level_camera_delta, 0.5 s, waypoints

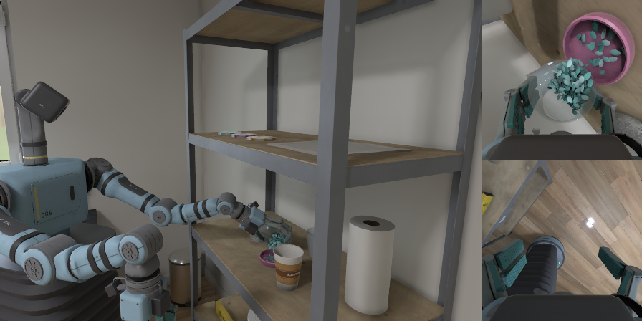R -184 477 523, 0 100 0, -32 0 -95, 120. L 139 451 1009, 81 58 9, -55 71 44, 83. Camera 525, 0 17 99, 100 0 0

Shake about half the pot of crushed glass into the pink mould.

R500500500 L499500489502499499497
